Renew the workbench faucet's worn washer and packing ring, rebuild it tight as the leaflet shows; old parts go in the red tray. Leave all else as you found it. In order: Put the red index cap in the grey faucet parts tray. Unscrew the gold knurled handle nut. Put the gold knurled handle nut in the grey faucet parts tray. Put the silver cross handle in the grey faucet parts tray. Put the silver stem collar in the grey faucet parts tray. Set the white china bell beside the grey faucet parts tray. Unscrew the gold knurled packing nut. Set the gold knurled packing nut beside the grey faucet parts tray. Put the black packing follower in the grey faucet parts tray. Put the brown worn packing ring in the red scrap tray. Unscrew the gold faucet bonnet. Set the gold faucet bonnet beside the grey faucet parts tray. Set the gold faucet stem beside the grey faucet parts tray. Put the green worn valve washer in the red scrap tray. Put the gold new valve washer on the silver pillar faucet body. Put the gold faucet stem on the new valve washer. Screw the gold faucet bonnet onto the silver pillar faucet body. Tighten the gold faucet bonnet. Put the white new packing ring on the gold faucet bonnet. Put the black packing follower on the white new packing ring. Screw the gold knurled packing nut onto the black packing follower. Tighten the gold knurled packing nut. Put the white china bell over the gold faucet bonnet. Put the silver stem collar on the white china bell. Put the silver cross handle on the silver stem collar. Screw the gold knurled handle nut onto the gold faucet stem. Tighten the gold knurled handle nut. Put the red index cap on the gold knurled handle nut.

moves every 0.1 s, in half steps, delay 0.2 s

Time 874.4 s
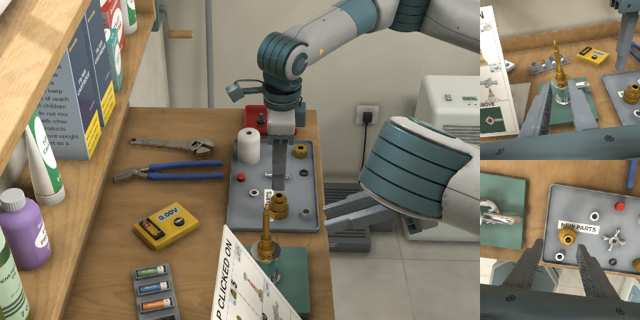C540 R514714489500600500504500600054e579647544 L532700445409542504504500600026e547625389

hold
hold
hold
hold
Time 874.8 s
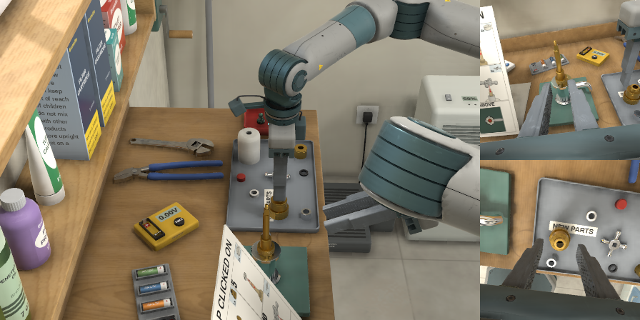C540 R515723492500600500505500600054e580651547 L532700445409542504504500600026e547625389

R502512498
R502528498
R502550498
R502564498
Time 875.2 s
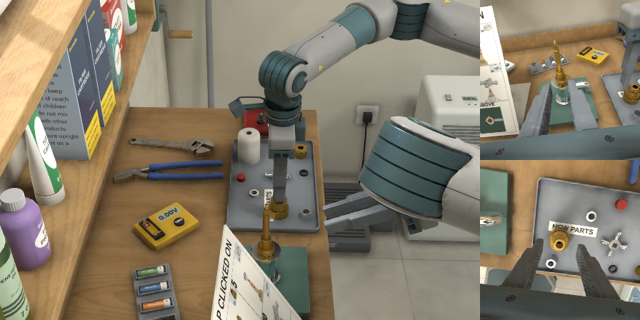C540 R515724492500600500505500600054e580652547 L532700445409542504504500600026e547625389

R502566498
R502556498
R502538498
R502522498
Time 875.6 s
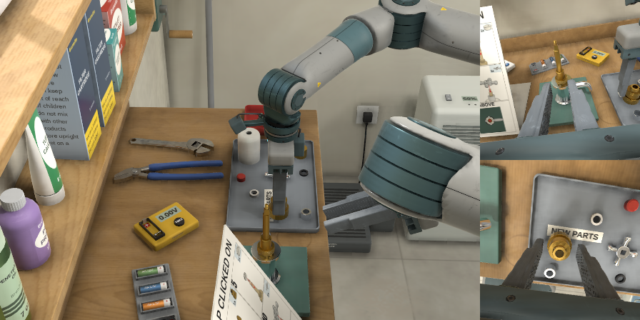C540 R515734492500600500504500600054e580657547 L532700445409542504504500600026e547625389

hold
hold
R502500498
R502500498500500500460
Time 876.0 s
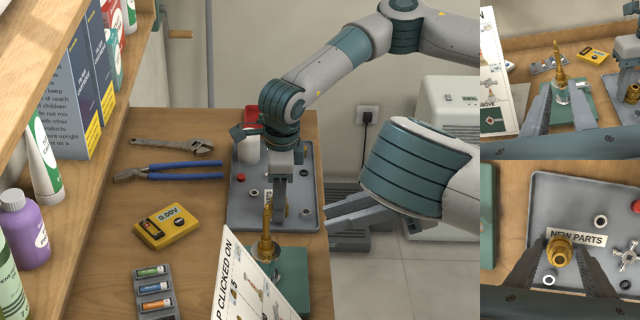C540 R515738492500600500504500600054e579660547 L532700445409542504504500600026e547625389

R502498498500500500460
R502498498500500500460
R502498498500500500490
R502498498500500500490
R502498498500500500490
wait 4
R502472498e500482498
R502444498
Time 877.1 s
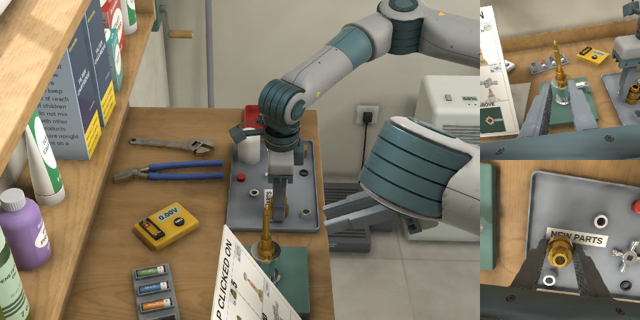C540 R515738492500600500504500600042e579660547 L532700445409542504504500600026e547625389

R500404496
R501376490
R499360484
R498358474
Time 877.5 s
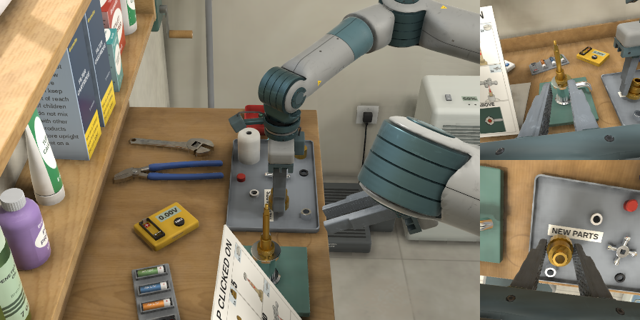C540 R515729492500600500505500600043e580656547 L532700445409542504504500600026e547624389

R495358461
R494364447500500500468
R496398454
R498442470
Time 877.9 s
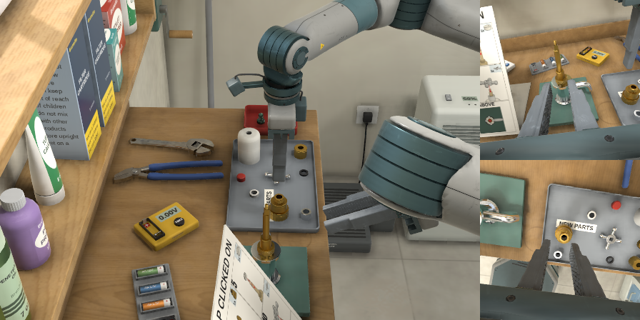C540 R514707488500600500505500600032e579644544 L532700445409542504504500600026e547625389

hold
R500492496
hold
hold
